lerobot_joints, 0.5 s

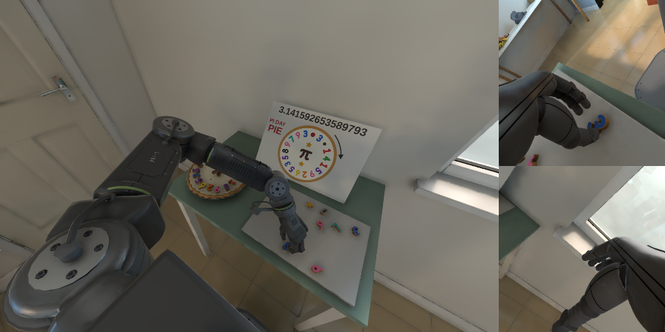R joints 140 67 -126 109 87 -66 41, 522 -319 328, 0 0 -100, 100 0 0, 81, tips 13 -10 103, 18 89 104, 3 90 105, -11 90 102, -24 88 86. L joints 84 45 -111 113 108 -43 -58, 372 73 46, 0 0 -100, 34 94 0, 27, tips 12 -20 105, 20 -60 106, 5 -59 105, -8 -34 56, -18 -33 50. Torso joints 713. Base. Camera 121 46 588, 59 41 -69, 57 -82 0
{"right_j1.pos": 140.3, "right_j2.pos": 66.8, "right_j3.pos": -126.3, "right_j4.pos": 109.1, "right_j5.pos": 86.9, "right_j6.pos": -65.6, "right_j7.pos": 41.3, "right_grip.pos": 100, "right_thumb_x.pos": 12.5, "right_thumb_y.pos": -10.4, "right_thumb_z.pos": 103.3, "right_index_x.pos": 17.7, "right_index_y.pos": 89.0, "right_index_z.pos": 104.3, "right_middle_x.pos": 3.3, "right_middle_y.pos": 89.6, "right_middle_z.pos": 105.3, "right_ring_x.pos": -10.5, "right_ring_y.pos": 89.9, "right_ring_z.pos": 102.2, "right_little_x.pos": -23.7, "right_little_y.pos": 87.8, "right_little_z.pos": 85.8, "left_j1.pos": 83.6, "left_j2.pos": 45.0, "left_j3.pos": -111.0, "left_j4.pos": 113.2, "left_j5.pos": 108.0, "left_j6.pos": -42.6, "left_j7.pos": -57.8, "left_grip.pos": 33, "left_thumb_x.pos": 12.4, "left_thumb_y.pos": -19.9, "left_thumb_z.pos": 104.9, "left_index_x.pos": 20.2, "left_index_y.pos": -59.6, "left_index_z.pos": 105.8, "left_middle_x.pos": 5.2, "left_middle_y.pos": -59.1, "left_middle_z.pos": 105.5, "left_ring_x.pos": -7.9, "left_ring_y.pos": -33.9, "left_ring_z.pos": 55.7, "left_little_x.pos": -18.0, "left_little_y.pos": -32.6, "left_little_z.pos": 49.7, "t1.pos": 713.3, "forward.pos": 0.0, "left.pos": 0.0, "turn_left.pos": 0.0}

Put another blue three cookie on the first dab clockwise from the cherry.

{"right_j1.pos": 140.3, "right_j2.pos": 66.8, "right_j3.pos": -126.3, "right_j4.pos": 109.1, "right_j5.pos": 86.9, "right_j6.pos": -65.6, "right_j7.pos": 41.3, "right_grip.pos": 100, "right_thumb_x.pos": 12.5, "right_thumb_y.pos": -10.3, "right_thumb_z.pos": 103.3, "right_index_x.pos": 17.8, "right_index_y.pos": 89.0, "right_index_z.pos": 104.3, "right_middle_x.pos": 3.3, "right_middle_y.pos": 89.6, "right_middle_z.pos": 105.3, "right_ring_x.pos": -10.6, "right_ring_y.pos": 89.9, "right_ring_z.pos": 102.2, "right_little_x.pos": -23.7, "right_little_y.pos": 87.8, "right_little_z.pos": 85.8, "left_j1.pos": 82.2, "left_j2.pos": 44.2, "left_j3.pos": -112.1, "left_j4.pos": 112.3, "left_j5.pos": 105.6, "left_j6.pos": -41.0, "left_j7.pos": -56.4, "left_grip.pos": 33, "left_thumb_x.pos": 12.2, "left_thumb_y.pos": -20.0, "left_thumb_z.pos": 104.9, "left_index_x.pos": 20.2, "left_index_y.pos": -58.6, "left_index_z.pos": 105.9, "left_middle_x.pos": 5.2, "left_middle_y.pos": -59.1, "left_middle_z.pos": 105.4, "left_ring_x.pos": -7.9, "left_ring_y.pos": -33.9, "left_ring_z.pos": 55.8, "left_little_x.pos": -17.9, "left_little_y.pos": -32.6, "left_little_z.pos": 49.8, "t1.pos": 713.3, "forward.pos": -0.1, "left.pos": 0.1, "turn_left.pos": 0.0}
